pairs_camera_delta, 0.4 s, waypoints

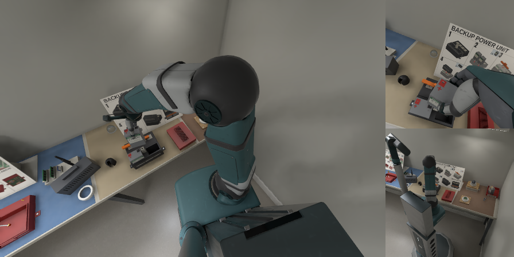R -293 21 632, -14 83 54, -35 -55 76, 43, tips 15 18 124, 21 75 125, 4 76 125. Base. Camera 1570, 0 -55 -84

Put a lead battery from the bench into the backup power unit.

position x=+53 y=+9 z=-2 rotation rx=+6.7 ry=-5.5 rz=-7.3 grip=-15 thumb thumb_x=+2 thumb_y=+24 thumb_z=-6 index index_x=+0 index_y=-20 index_z=-5 middle middle_x=+1 middle_y=-10 middle_z=-3 | base forward=+0 left=+0 turn_left=+0.0
